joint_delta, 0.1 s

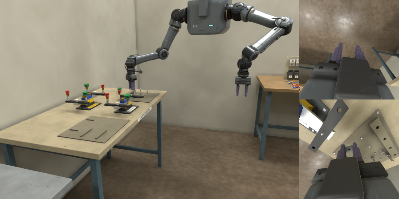R joints 13 17 31 67 -64 -82 50, 430 -480 114, -1 0 -100, -34 -94 0, 24. L joints 38 69 -80 108 -54 -27 135, 300 371 137, 0 0 -100, 30 -96 0, 41. Torso joints 704. Base. Camera 1864 683 544, -79 -54 -28, -56 83 -3

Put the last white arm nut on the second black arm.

R546505432456524513467488 B500500500
